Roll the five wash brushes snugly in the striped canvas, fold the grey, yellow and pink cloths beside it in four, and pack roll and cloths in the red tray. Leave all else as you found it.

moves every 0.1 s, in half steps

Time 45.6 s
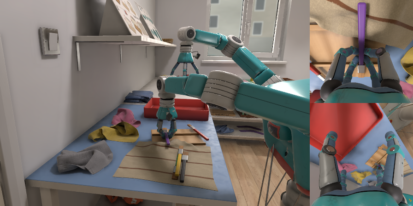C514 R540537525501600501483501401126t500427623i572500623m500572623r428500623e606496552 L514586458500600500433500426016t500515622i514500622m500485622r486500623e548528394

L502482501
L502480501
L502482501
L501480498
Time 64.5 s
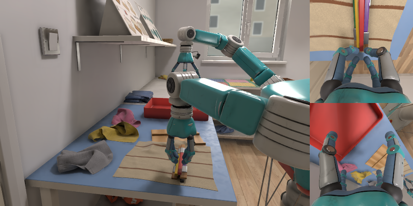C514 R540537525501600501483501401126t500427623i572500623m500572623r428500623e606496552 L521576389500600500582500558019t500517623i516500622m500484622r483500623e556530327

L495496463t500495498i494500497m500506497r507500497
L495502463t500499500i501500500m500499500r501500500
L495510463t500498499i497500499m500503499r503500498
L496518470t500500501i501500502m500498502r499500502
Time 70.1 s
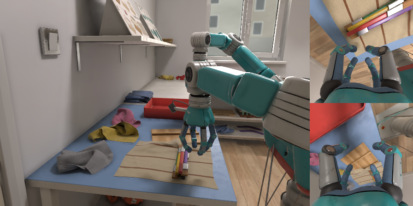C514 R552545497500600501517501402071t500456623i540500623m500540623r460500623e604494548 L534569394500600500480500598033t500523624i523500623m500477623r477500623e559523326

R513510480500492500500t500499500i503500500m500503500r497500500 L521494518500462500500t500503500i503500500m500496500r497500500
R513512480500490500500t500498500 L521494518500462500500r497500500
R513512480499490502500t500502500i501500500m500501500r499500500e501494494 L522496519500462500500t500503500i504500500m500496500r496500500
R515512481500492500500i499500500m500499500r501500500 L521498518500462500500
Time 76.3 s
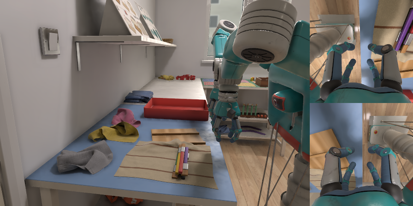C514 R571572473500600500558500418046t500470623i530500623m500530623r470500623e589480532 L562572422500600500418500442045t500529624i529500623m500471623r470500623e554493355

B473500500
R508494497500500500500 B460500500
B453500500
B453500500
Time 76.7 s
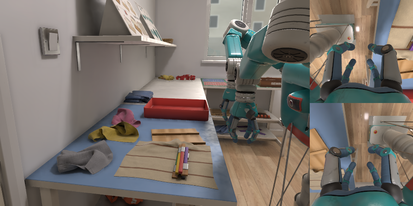C514 R587572470500600500558500418046t500470623i530500623m500530623r470500623e604480530 L578572420500600500418500442045t500529624i529500623m500471623r470500623e569492353

B461500499
B476500499
B490500502
B498500509
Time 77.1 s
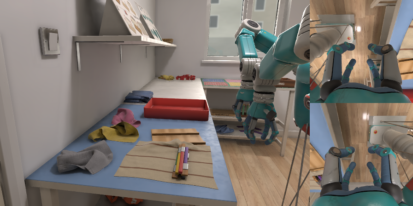C514 R597572468500600500558500418046t500470623i530500623m500530623r470500623e615480528 L589572418500600500418500442045t500529624i529500623m500470623r470500623e580493351

B500500521
B500500534
B500502545
B501503555
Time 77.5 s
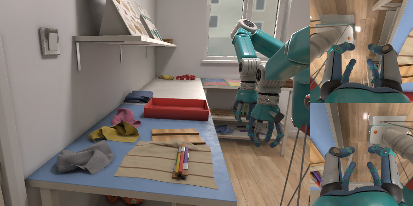C514 R595572462500600500564500424046t500470623i530500623m500530623r470500623e607480523 L590572411500600500423500436045t500529624i529500623m500470623r470500623e587493344

R498498499 L499498497 B501504563
B501506570
R501496498 B500509572
L500498500 B500511574
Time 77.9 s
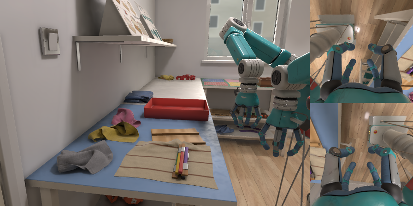C514 R589572447500600500579500438046t500470623i530500623m500530623r470500623e589480509 L595572396500600500438500422045t500529624i529500623m500471623r470500623e606492329

B500514576
B501517576
B502519575
B503522570
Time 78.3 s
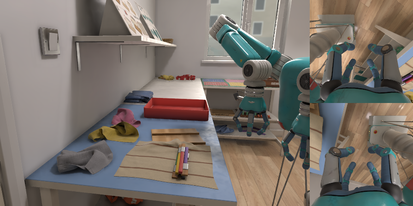C514 R587572429500600500591500458046t500470623i530500623m500530623r470500623e573480489 L605572380500600500457500410045t500529624i529500623m500471623r470500623e630493318

B504524561
B504527550
B504529537
B503531529
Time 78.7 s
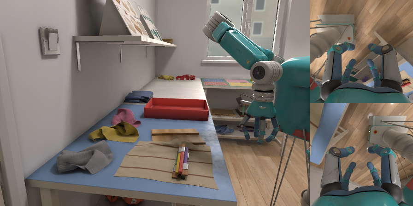C514 R587572414500600500597500474046t500470623i530500623m500530623r470500623e563480471 L613572369500600500474500404045t500529624i529500623m500470623r470500623e649493313

R502498501 B502532520
B502533513
B505534507
L500498500 B514534501
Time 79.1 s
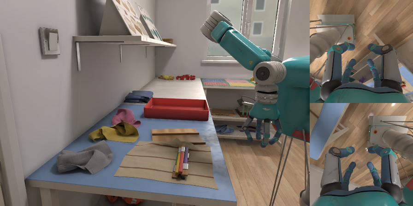C514 R588572409500600500598500480046t500470623i530500623m500530623r470500623e560480464 L616572366500600500480500402045t500529624i529500623m500470623r470500623e655492311

B527535488
B539534482
R496500500 B549533480
B556532479
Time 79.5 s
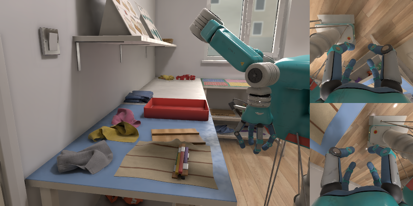C514 R575572398500600500598500482046t500470623i530500623m500530623r470500623e546480454 L604572356500600500481500402045t500529624i529500623m500471623r470500623e644493302

L501496503 B561531478
B563530478
B561529478
B556528478
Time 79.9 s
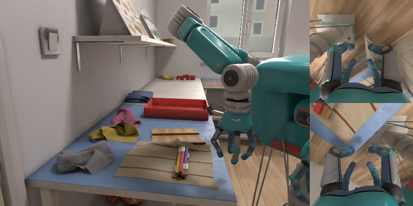C514 R554572384500600500598500482046t500470623i530500623m500530623r470500623e525480439 L582572341500600500482500402045t500529624i529500623m500470623r470500623e624493288

B548528478
B537527477
B523527477
B511527475
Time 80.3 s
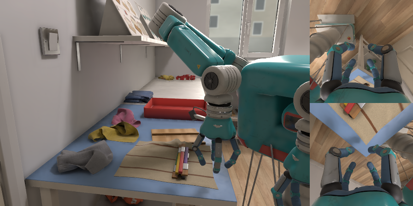C514 R541572375500600500598500482046t500470623i530500623m500530623r470500623e513480430 L570572333501600500482500402045t500529624i529500623m500471623r470500623e612492279

B504527469
B501526468
R499498502 B500524469
B500523461
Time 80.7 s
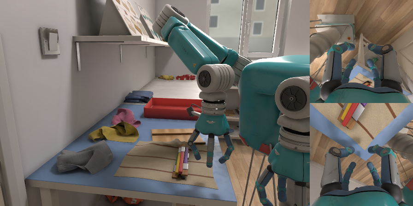C514 R539572383500600500596500473046t500470623i530500623m500530623r470500623e516480440 L564572338500600500472500404045t500529624i529500623m500471623r470500623e600493280

B500522454
B500520446
B501518437
L499498502500502500500 B501516431
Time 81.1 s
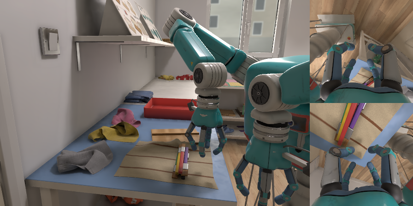C514 R539572396500600500591500457046t500470623i530500623m500530623r470500623e525480457 L556572347500600500457500410045t500529624i529500623m500471623r470500623e582493285

R499498502 B501514425
R501498503 L499498502 B501512424
B502509425
B503506426
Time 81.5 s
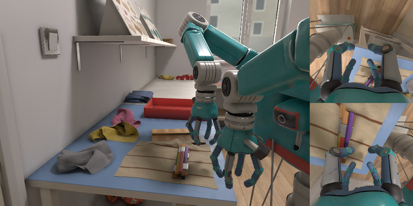C514 R542572414500600500579500438046t500470623i530500623m500530623r470500623e542480476 L548572363500600500438500422045t500529624i529500623m500471623r470500623e559493296

L500498500 B503504427
B503502431
B503499440
B503497450
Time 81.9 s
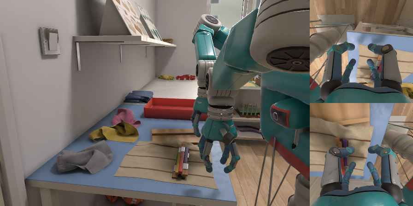C514 R546572429500600500565500424046t500470623i530500623m500530623r470500623e558480490 L542572378500600500424500436045t500529624i529500623m500471623r470500623e540493310

B502495459
B502493471
B502492482
hold
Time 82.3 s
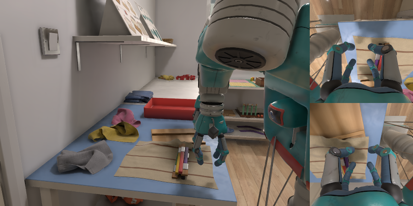C514 R548572436500600500558500418046t500470623i530500623m500530623r470500623e567480495 L539572385500600500418500443045t500529624i529500623m500471623r470500623e531493318

R501496498 L503496497500498500500
hold
R501498498
hold
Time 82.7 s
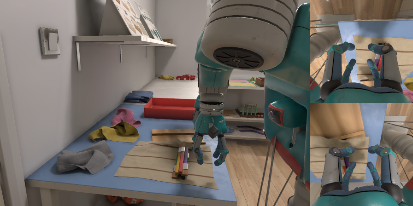C514 R548572436500600500558500418046t500470623i530500623m500530623r470500623e567480495 L539572385500600500418500443045t500529624i529500623m500471623r470500623e531493318

hold
R509510491 L511508505 B500500500
R514522484 L517520510
R516530483 L519528511
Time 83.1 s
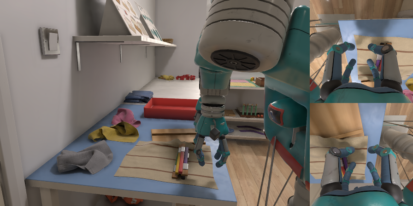C514 R550574434500600500558500418046t500470623i530500623m500530623r470500623e565481493 L541574386500600500418500443045t500529624i529500623m500471623r470500623e530494320

R515530485 L516528509
R513532486 L515528506
R509532489 L513530506
R509534491 L509532504
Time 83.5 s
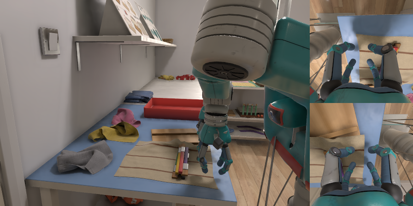C514 R552582431500600500558500418046t500470623i530500623m500530623r470500623e561484489 L544581388500600500418500443045t500529624i529500623m500471623r470500623e528497324

R507534494e485516480 L507532503
R504532495e487514485 L505528502
R503526497e489516486 L504524502
R503518499 L502516501
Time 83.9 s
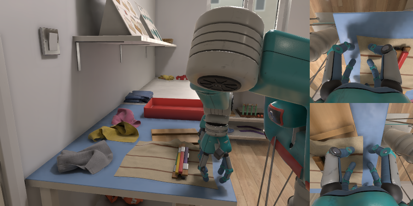C514 R553589430500600500558500418046t500470623i530500623m500530623r470500623e558488486 L545588389500600500418500443045t500529624i529500623m500471623r470500623e527502327

R501510498 L502508501
hold
Rt500500501
hold
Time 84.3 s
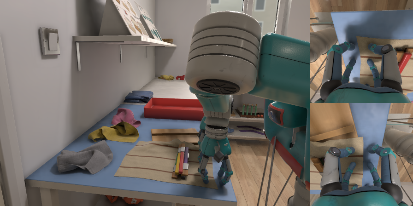C514 R553590430499600501557501418045t500471622i530500623m500530623r470500623e558488485 L545589389500600500418500443045t500529624i529500623m500471623r470500623e527503327

Rt500499502
hold
R502500496496498498500
R501496494495498496500 L498500499502500501500
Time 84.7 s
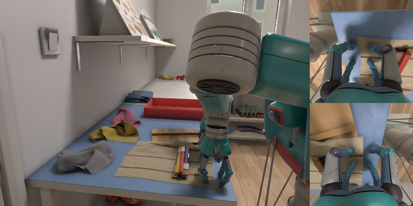C514 R553589430499600500558501419046t500470623i530500623m500530623r470500623e558488485 L545589389500600500418500443045t500529624i529500623m500471623r470500623e527503327

R498498484
R498502475 L501500498
R498506479 Lt500501500
R500508489 L501500498500498500500
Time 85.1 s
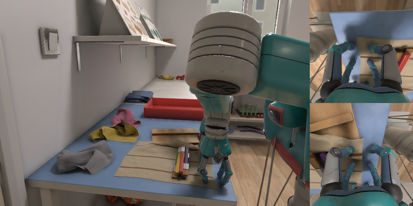C514 R552590426501600499558499419047t500470624i530500623m500530623r470500623e557490483 L544589389500600500418500442045t500529623i529500623m500471623r470500623e527503327

R502506496t500500499
R501506498 Lt500502500
Rt500501499
hold
hold
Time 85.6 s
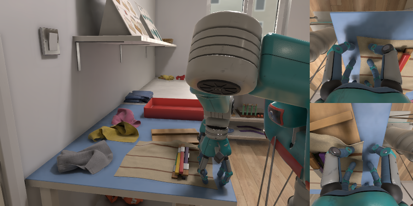C514 R552591426501600500558499419046t500470623i530500623m500530623r471500623e556490482 L544589389500600501419500442046t500530623i529500623m500471623r470500623e527503327

R502506501 L500502500
R502508501499500502500t500502500i498500500m500498500r501500500 L500502500498502499500i499500500m500501500
Rt500507498i488500496m500488496r511500496 L502502501t500493498i489500497m500511497r510500497
R500508500t500516494i476500490m500476489r523500490 Lt500486495i479500492m500521492r520500493
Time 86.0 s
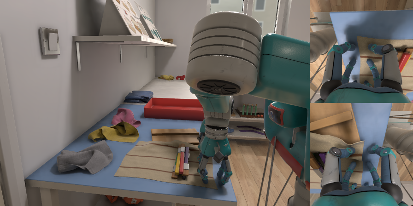C514 R552591426500600500558500419037t500474621i525500621m500524622r475500621e556490482 L545590389500600500418500443039t500527622i525500622m500475622r474500622e527503327

Rt500521491i469500485m500469484r531500485 Lt500481492i473500487m500527487r527500488
Rt500514494i480500490m500480490r520500490 Lt500487495i483500492m500518492r518500492
Rt500504500i495500500m500496500r505500500 Lt500510505i515500506m500485506r486500506
Rt500497504i504500505m500501504r499500503 Lt500515507i521500509
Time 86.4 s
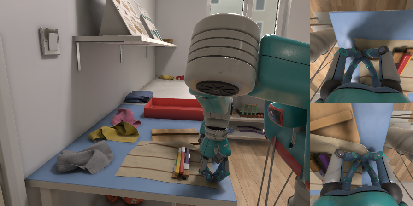C514 R552592426500600499558499419008t500488617i506500615m500509616r491500616e556491482 L545590389500600500418500443019t500519620i514500618m500486619r486500619e526503327

Rt500496504i505500505m500502504r498500503 Lt500512505i517500507m500483507r484500507
Rt500493504i510500505m500507504r493500504 Lt500506502r493500502
Rt500488505i515500506m500514505r487500505 L500502500t500504502i502500501r494500502
R500500500t500487505i515500505m500515504r485500505
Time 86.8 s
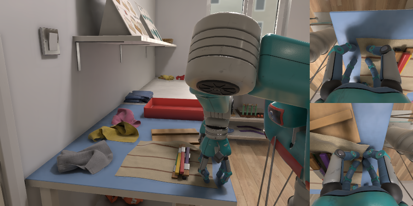C514 R552592426500600499558499419020t500483620i516500620m500516621r484500620e556491482 L545590389500600500418500443036t500524622i525500623m500475623r477500622e527503327

Rt500487505i512500504m500513504r485500505 Lm500498501r494500502
Rt500488504i511500503m500510503r487500504 L500502500t500504501r494500502
Rt500489504i510500503m500508502r489500503 Lr493500502
Rt500490503i509500502r490500502 Lt500504501
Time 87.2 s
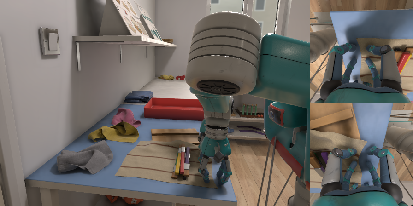C514 R552591425499600499558500419037t500476623i524500623m500526623r474500623e556490482 L545590389500600500418500443037t500525623i526500623m500475623r476500622e527503327

Rt500500501i498500500m500497499r502500500 Lt500498500i496500499m500504499r501500500
Rt500507498i489500497m500487496r512500497 Lt500491497i487500495m500513495r512500496
Rt500513495i480500492m500478491r521500492 L499502502t500485494i478500490m500522490r521500491
Rt500516493i477500489m500477489r524500489 Lt500485493i479500489m500521489r521500489
